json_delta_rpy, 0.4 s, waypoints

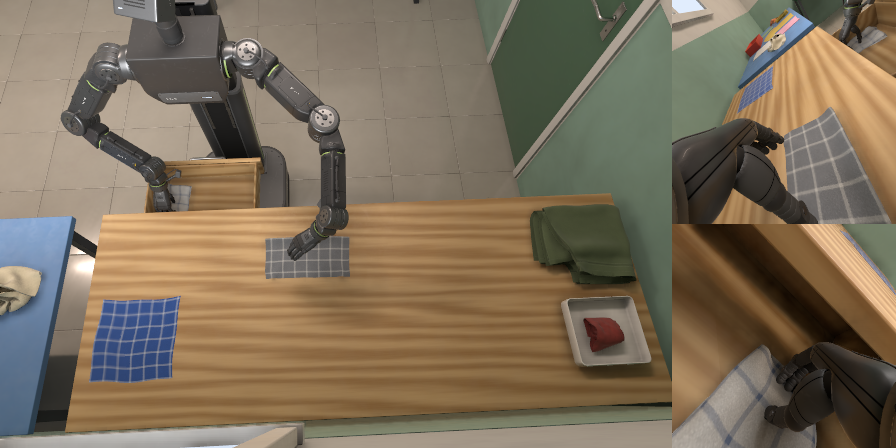R 319 -180 670, -18 0 -98, 98 -1 -18, 27, tips 13 19 105, 18 59 105, 3 59 105, -11 59 102, -23 61 92. L 588 351 888, 0 0 -100, -34 94 0, 81, tips 12 10 103, 18 -89 104, 3 -90 105, -11 -91 102, -23 -85 87. Base. Camera 1063 432 2217, -38 2 -92, 5 100 0

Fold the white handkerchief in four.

{"right": {"position": {"x": -22.1, "y": -0.3, "z": -0.1}, "rotation": {"roll": -0.2, "pitch": 4.1, "yaw": 0.0}, "thumb": {"thumb_x": 0.1, "thumb_y": 0.0, "thumb_z": 0.0}, "index": {"index_x": 0.2, "index_y": 0.4, "index_z": 0.2}, "middle": {"middle_x": 0.0, "middle_y": 0.1, "middle_z": 0.1}, "ring": {"ring_x": 0.0, "ring_y": -0.1, "ring_z": 0.0}, "little": {"little_x": 0.1, "little_y": -0.1, "little_z": 0.0}}, "left": {"position": {"x": 0.0, "y": 0.0, "z": 0.3}, "thumb": {"thumb_x": 0.1, "thumb_y": 0.0, "thumb_z": 0.0}, "index": {"index_x": 0.0, "index_y": -0.7, "index_z": 0.0}, "middle": {"middle_x": 0.1, "middle_y": -0.2, "middle_z": 0.0}, "ring": {"ring_x": 0.1, "ring_y": 0.1, "ring_z": 0.0}, "little": {"little_x": -0.3, "little_y": -2.5, "little_z": -1.6}}, "base": {"forward": 0.2, "left": 0.0, "turn_left": 0.0}}
